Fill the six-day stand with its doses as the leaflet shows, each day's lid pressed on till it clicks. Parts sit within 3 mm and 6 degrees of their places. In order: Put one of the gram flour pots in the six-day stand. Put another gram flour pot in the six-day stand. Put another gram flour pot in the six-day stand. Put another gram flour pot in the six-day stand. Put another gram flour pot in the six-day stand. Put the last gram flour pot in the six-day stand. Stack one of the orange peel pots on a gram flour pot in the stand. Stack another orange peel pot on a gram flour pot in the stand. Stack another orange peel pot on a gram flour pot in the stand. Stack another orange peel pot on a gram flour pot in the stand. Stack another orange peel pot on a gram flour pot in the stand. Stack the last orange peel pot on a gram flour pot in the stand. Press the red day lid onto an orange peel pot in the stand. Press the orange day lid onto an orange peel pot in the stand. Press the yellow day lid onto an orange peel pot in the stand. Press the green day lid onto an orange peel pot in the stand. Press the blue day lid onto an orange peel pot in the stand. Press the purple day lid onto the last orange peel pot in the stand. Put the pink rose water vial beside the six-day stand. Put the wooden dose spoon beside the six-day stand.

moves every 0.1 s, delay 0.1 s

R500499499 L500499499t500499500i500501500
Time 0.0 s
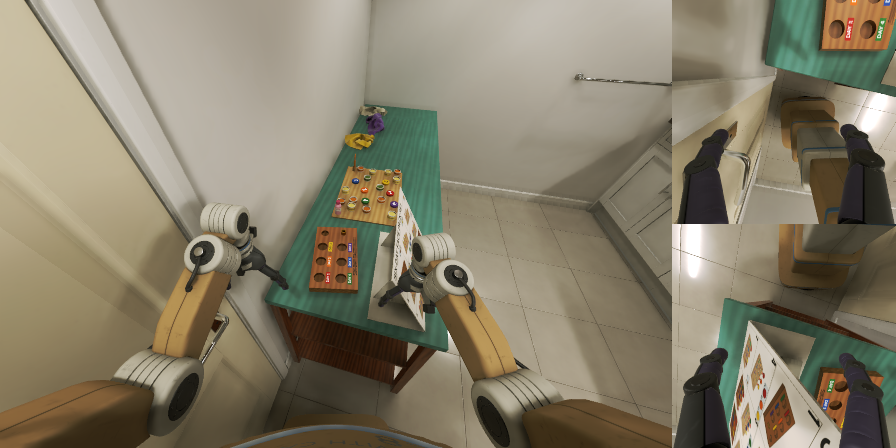C546 R551657328500600500400500500126t500426646i500574647e564606261 L449639331500600500600500500126t500575646i500426647e436602268 E500545

L500498499t500488500i500512500
R500498499 Lt500488500i500512500
L500498498501500500500t500490500i500511500e496499502
Lt500493500i500511500
Lt500494500i500511500
L500499499t500495500i500511500
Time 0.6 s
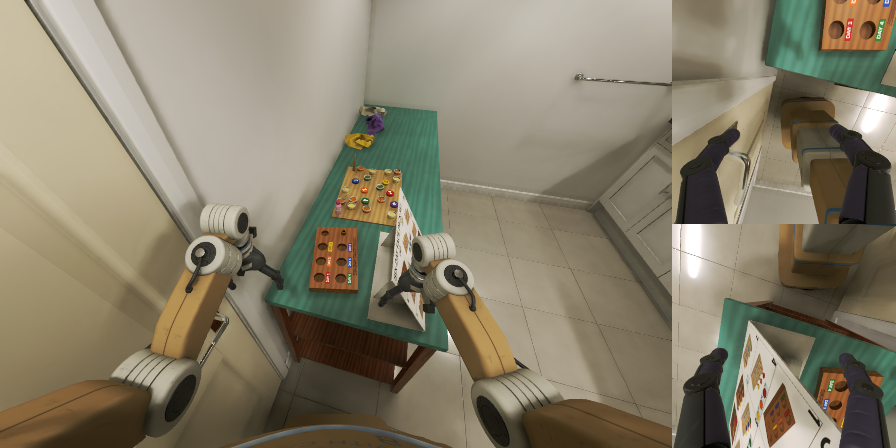C546 R551657328500600500400500501126t500426646i500574647e564606261 L449639331500600501600500500102t500560647i500441647e435603268 E500545

Lt500494500i500511500
Lt500493500i500511500
Lt500492500i500510500
Lt500492500i500505500 B499495498
Lt500492500i500504500 B497487494
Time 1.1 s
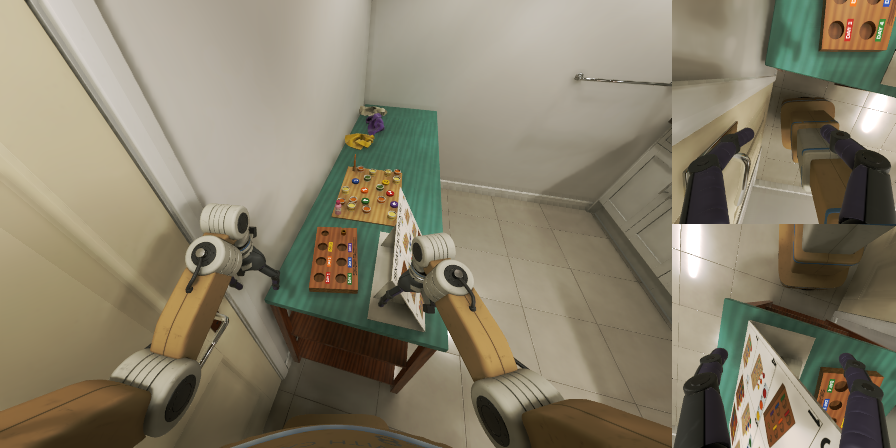C546 R551657328500600500400500501126t500426646i500574647e564606261 L449639331500600500600500500075t500550647i500458647e435603268 E500545

Lt500492500 B494479490
Lt500501499i500506499 B492472487
Lt500490498i500521496 B490464484
Lt500494499i500508499 B488457480
Lt500498501i500494501 B486451477
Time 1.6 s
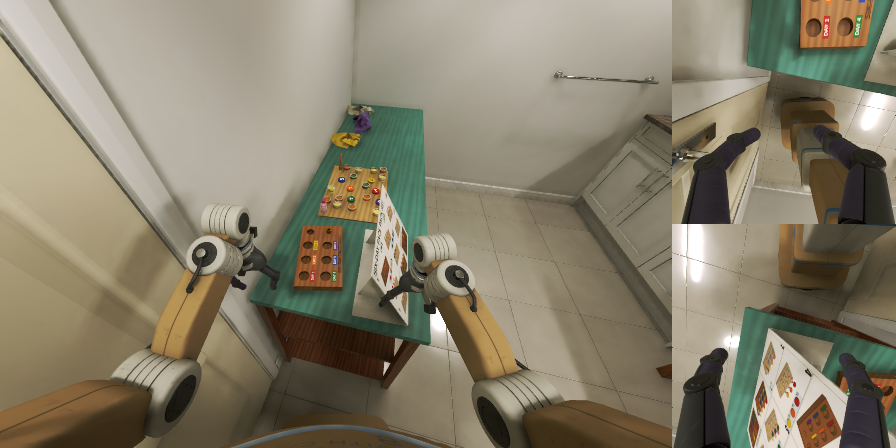C546 R551657327500600500400500501126t500426646i500574647e565606261 L449639331500600501600500500056t500541646i500468646e436603267 E500545

Lt500503501 B485448476
B484445475
B484442473
B484442473
B483441473
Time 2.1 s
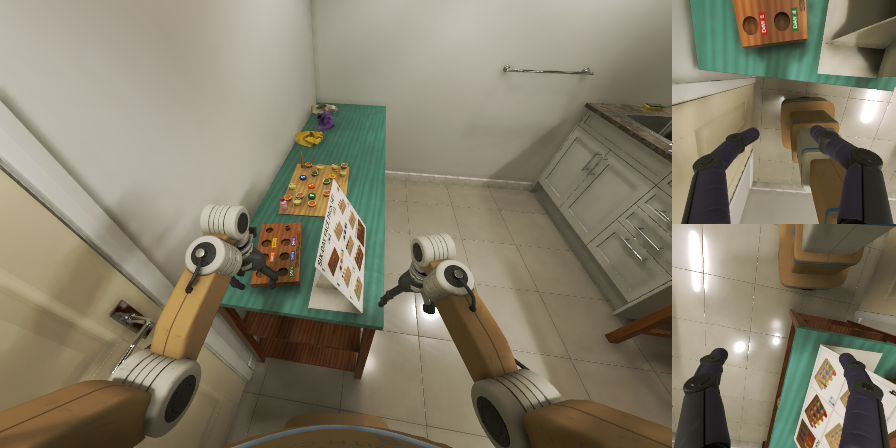C546 R550657328500600500400500501126t500426646i500574647e564606261 L449639331500600501600500500059t500539646i500463647e435603268 E500545

B483443474
B485447475
B486450477
B487455479
B489461482
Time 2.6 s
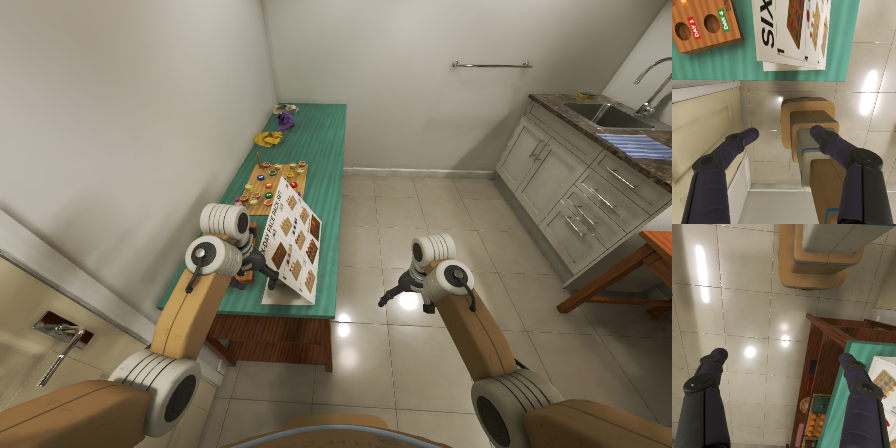C546 R550657328500600500400500501126t500426646i500574647e563606261 L448639331500600500600500500059t500539646i500463647e434603268 E500545

B492469486
B494477489
B496485493
B498493497
B502495499
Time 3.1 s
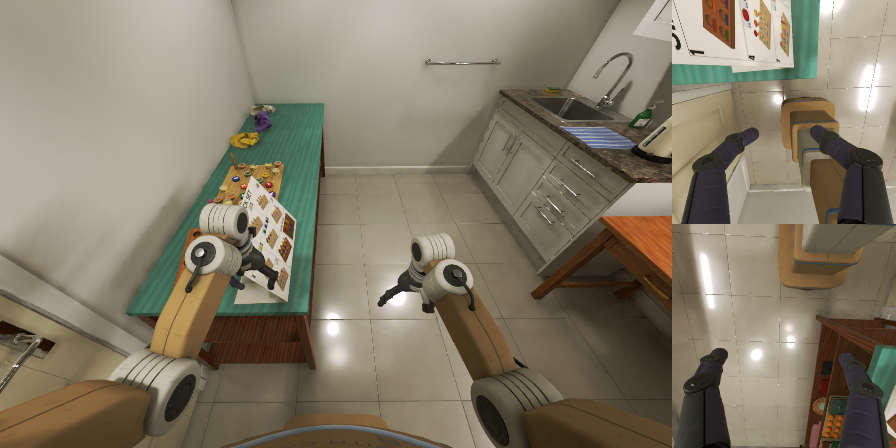C546 R550657328500600500400500501126t500426646i500574647e562606261 L448639331500600500600500500059t500539646i500463647e434603268 E500545

B509491498
B517485496
B523479495
B529472494
B534467492
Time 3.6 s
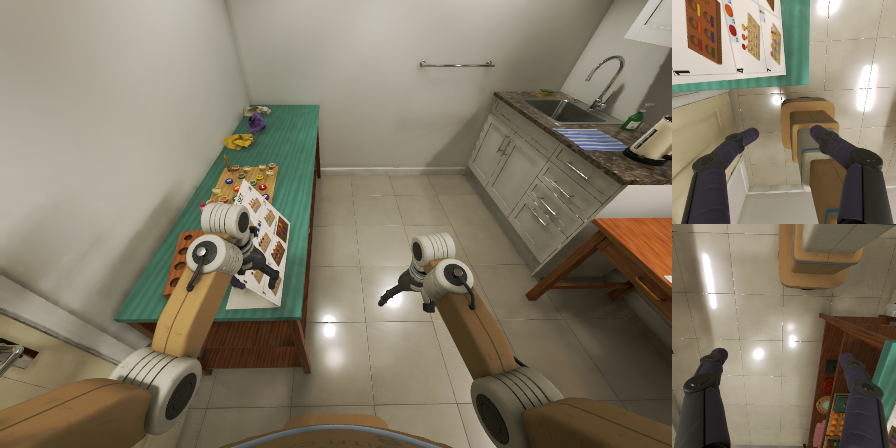C546 R551657329500600500400500501126t500426646i500574647e565605263 L449639332500600501600500500059t500539646i500463647e437602269 E500545

B538463491
B540461490
B540460490
B542459490
B540461491
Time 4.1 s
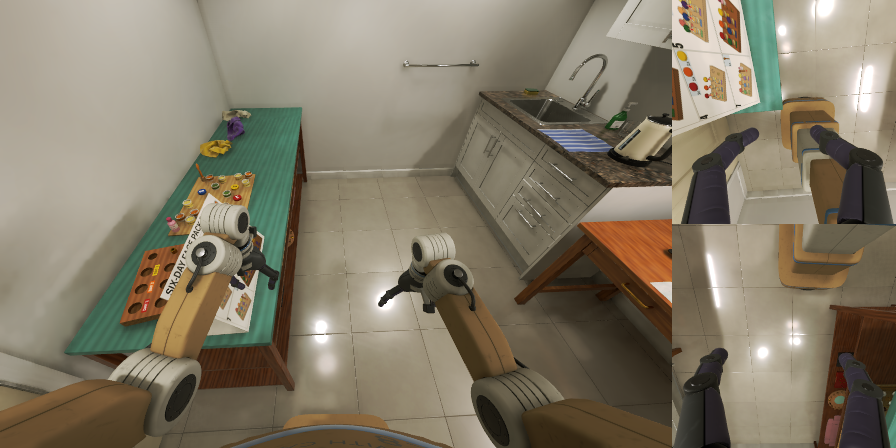C546 R551657328500600500400500501126t500426646i500574647e564606261 L449639331500600501600500500059t500539646i500463647e436603268 E500545

B537464491
B533468492
B528473493
B522479495
B515485497
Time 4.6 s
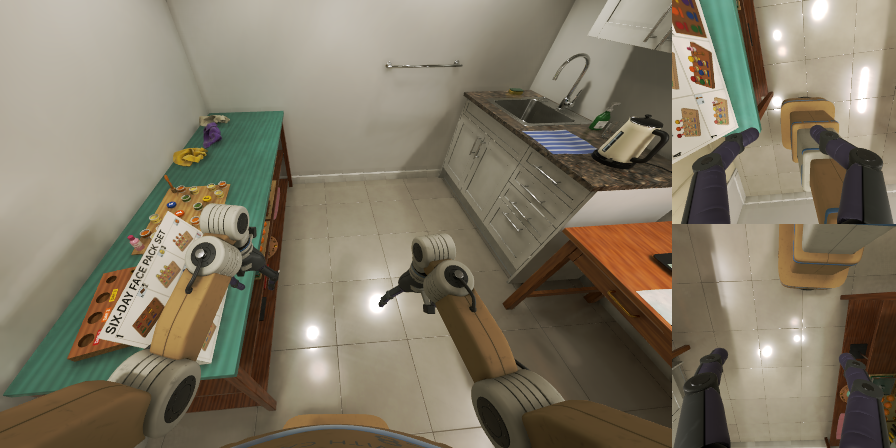C546 R550657327500600500400500501126t500426646i500574647e563606260 L448639331500600500600500500059t500539646i500463647e434603267 E500545

B508492498
hold
B502500500
B504501501
B506501501
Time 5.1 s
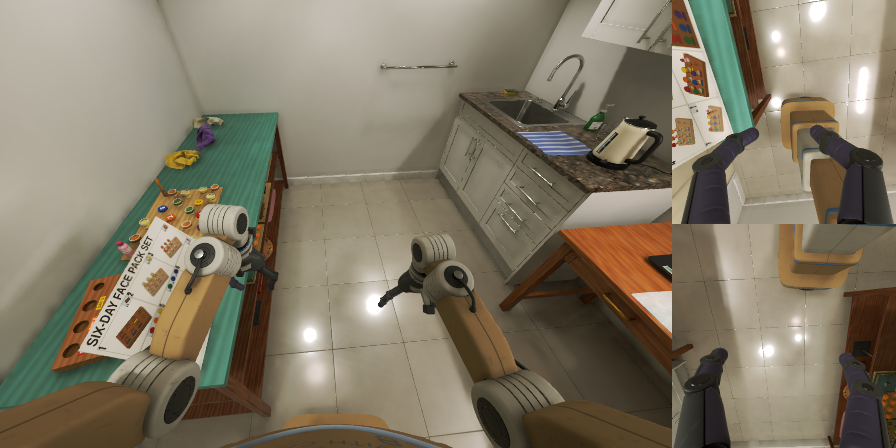C546 R550657327500600500400500501126t500426646i500574647e564606261 L448639331500600501600500500059t500539646i500463647e435603268 E500545

B509500501
B512500501
B513501501
B515501501
B518500502
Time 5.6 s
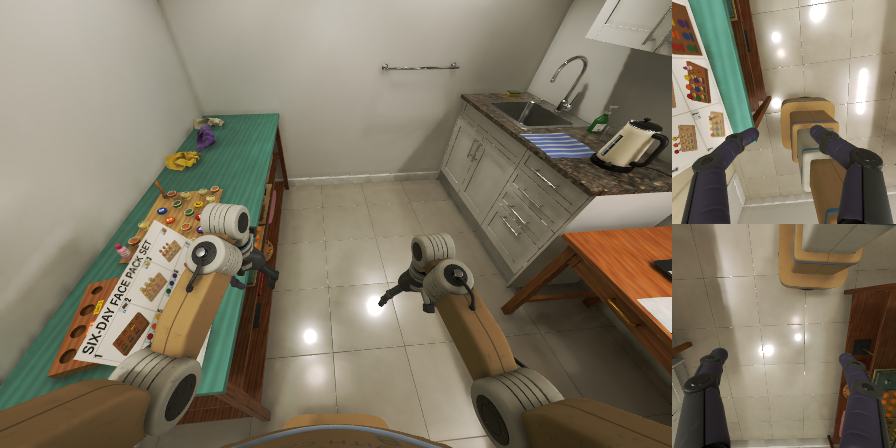C546 R550657328500600500400500501126t500426646i500574647e564606261 L448639331500600500600500500059t500539646i500463647e435602268 E500545

B521500502
B523501502
B524501502
B526501502
B528501503
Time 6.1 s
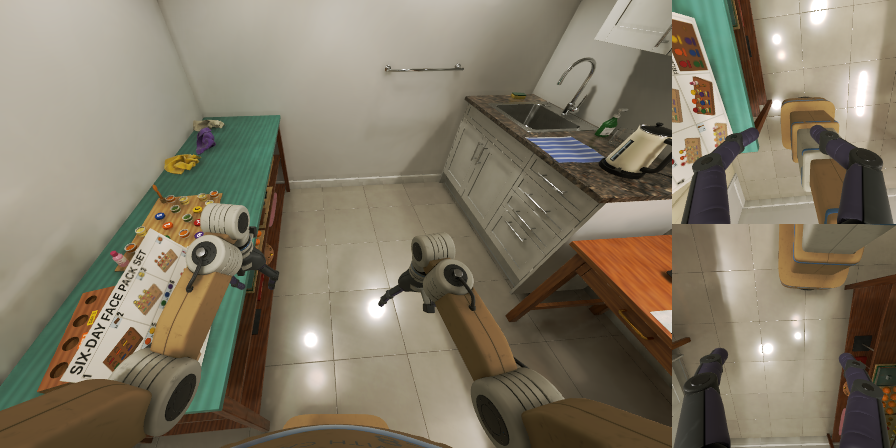C546 R551657328500600500400500501126t500426646i500574647e564606261 L448639331500600500600500500059t500539646i500463647e435602268 E500545

B530501503
B532501503
B534501503
B534501503
B537501503
